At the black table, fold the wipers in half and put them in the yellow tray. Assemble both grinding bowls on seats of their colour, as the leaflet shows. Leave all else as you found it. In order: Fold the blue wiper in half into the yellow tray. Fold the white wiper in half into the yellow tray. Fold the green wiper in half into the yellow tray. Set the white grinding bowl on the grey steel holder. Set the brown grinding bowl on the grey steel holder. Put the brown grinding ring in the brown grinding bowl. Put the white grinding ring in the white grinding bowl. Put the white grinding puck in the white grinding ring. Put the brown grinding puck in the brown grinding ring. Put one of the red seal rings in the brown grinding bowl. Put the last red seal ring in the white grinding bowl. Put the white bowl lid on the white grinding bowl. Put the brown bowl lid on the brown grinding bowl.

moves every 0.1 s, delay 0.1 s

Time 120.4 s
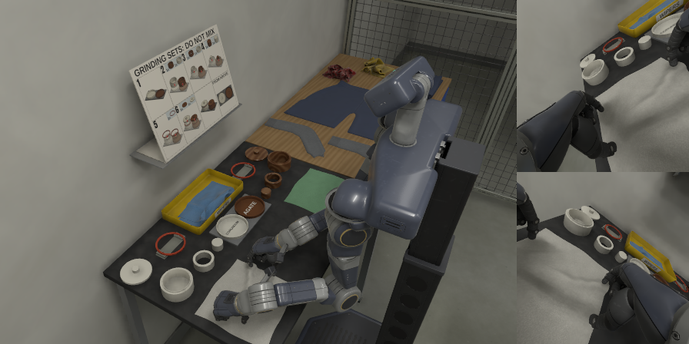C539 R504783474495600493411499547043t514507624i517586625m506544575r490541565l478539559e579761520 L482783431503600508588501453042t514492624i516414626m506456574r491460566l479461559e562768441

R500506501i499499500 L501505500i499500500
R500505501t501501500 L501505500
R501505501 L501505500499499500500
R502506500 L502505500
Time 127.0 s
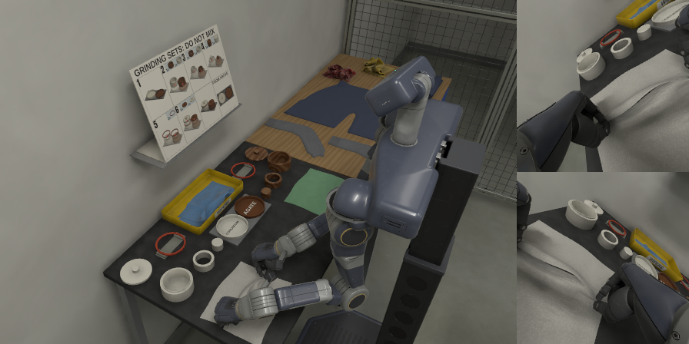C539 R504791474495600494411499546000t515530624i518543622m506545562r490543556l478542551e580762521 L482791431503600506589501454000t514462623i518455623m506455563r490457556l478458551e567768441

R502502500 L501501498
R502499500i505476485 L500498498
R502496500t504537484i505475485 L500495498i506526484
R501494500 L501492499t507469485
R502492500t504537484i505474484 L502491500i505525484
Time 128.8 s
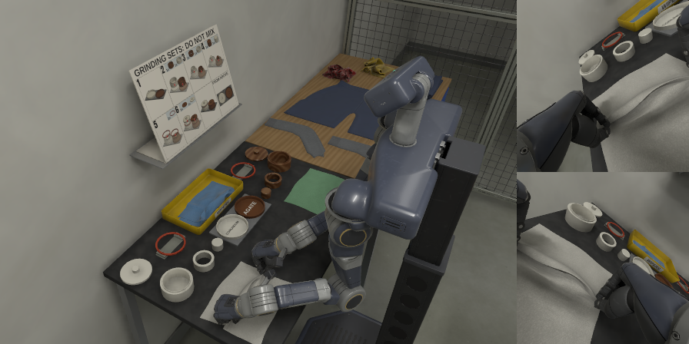C539 R504787474496600494411499546000t514534625i518546624m506545563r490543556l478542551e579762521 L482787431503600506589500454000t513464624i519453625m506455564r490457556l478458550e565768441

R501499500t501481500i498531502m500499509r500498508l501498507 Lt500518500i497474501m500501508r500501505l501501505
Rt501480500i498528500m500500506 Lt500512500i498480499
Rt500490499i499511499r500500504l500499503 Li499493498r500500502
Rt500498499r500500502 Lt501501500r500500502l500500502
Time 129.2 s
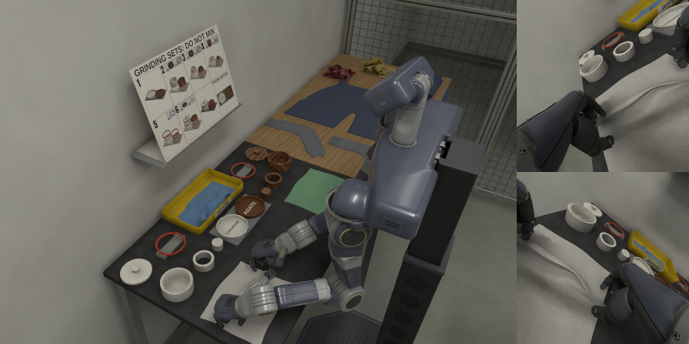C539 R504787474496600494411499546026t515519625i515575626m506543573r490540564l479539558e579762521 L482787431503600506589500454028t514483624i516423627m506457574r490459562l479460556e565768441

Ri500499500 Li500501499r500500502
Ri500499500r500500501 Lr500500502l500500502
Lt501499500i499501500r500500502
R501499501
Lr500501501l501501501
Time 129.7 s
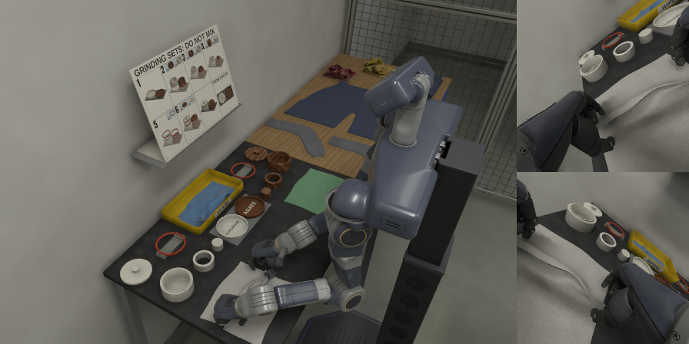C539 R504787474496600494411499546029t515517624i515577625m506544574r490540566l478539560e579762521 L482787431503600506589500454029t515484624i515423626m506457574r490459565l478460559e565768441

L502498501
R502498500
L501498500
R501498500
L501499500
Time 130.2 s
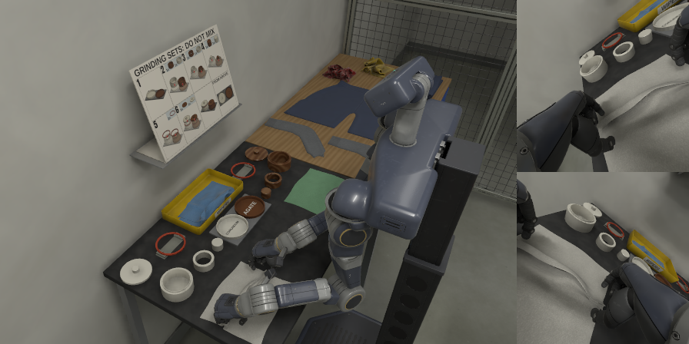C539 R504786474496600494411499546029t515517624i515577625m506544574r490540566l478539560e579762521 L482787431503600506589500454028t515483624i515423625m506457574r490460566l479461560e565768441

hold
R501499501 L501498501
R501498501
R501498500 L501498500
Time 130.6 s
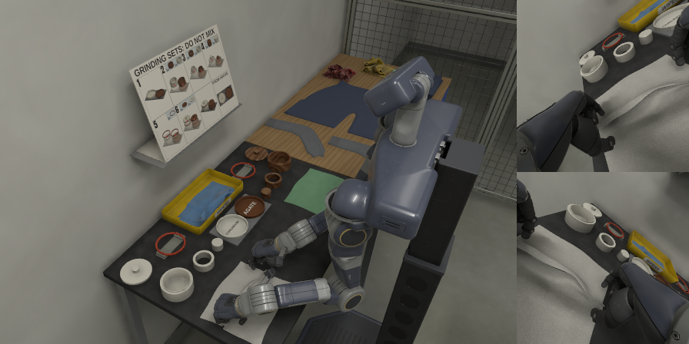C539 R504786474496600494411499546029t515517624i515577625m506544574r490540566l478539560e579762521 L482786431503600506589500454028t515483624i515423625m506457574r490460566l479461560e565768441

L502498500
R502499500
hold
hold
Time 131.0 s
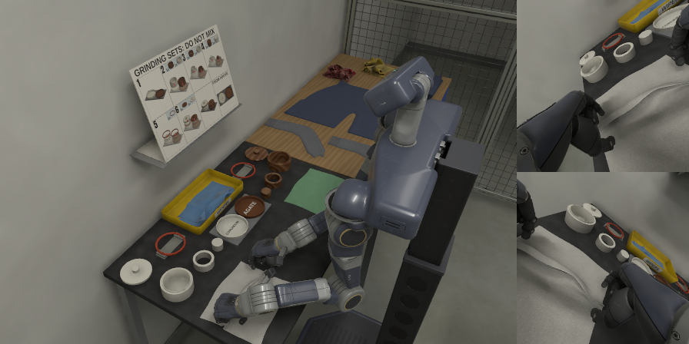C539 R504786474496600494411499546029t515517624i515577625m506544574r490540566l478539560e579762521 L482786431503600506589500454028t515483624i515423625m506457574r490460566l479461560e565768441

hold
R501500500499500501500 L500499501501500500500
R500500499497501502500 L500499501503501499500
R500500498496502502500 L501500501504502498500
R501500498496502503500 L500500501504502498500
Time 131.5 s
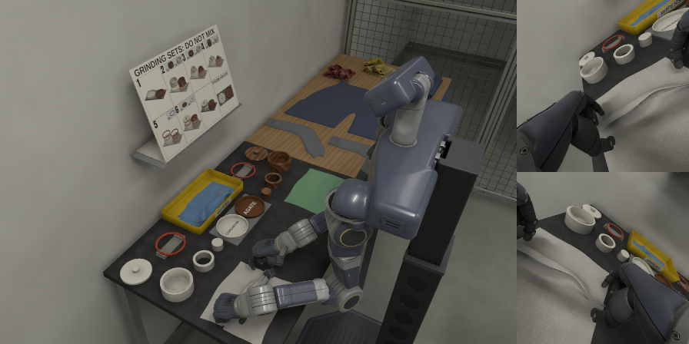C539 R504786473494599491412499547029t515517624i515577625m506544574r490540566l478539560e580762521 L482786431504599509588501453028t515483624i515423625m506457574r490460566l479461560e563768441

R502501498496501503500 L500501502504501499500
R501502498496501502500 L501501502504501499500
R501503499 L501502501503501499500
R501504500499500501500 L501503501
